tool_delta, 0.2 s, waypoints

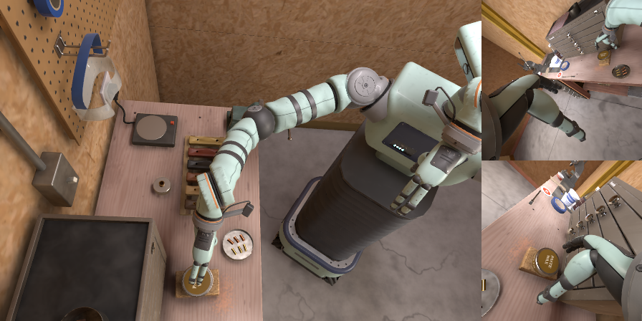R 4 795 178, -1 100 0, -26 -1 -96, 81, tips 13 -14 102, 18 92 102, 4 92 104. L 374 540 262, 0 100 0, 56 0 83, 81, tips 13 10 103, 18 -89 104, 3 -89 105. Camera 915, 10 87 48, 99 -11 0

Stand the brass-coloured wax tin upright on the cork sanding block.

R500489494501501500500t500500500i500500500m500500500 L500500500500500500500
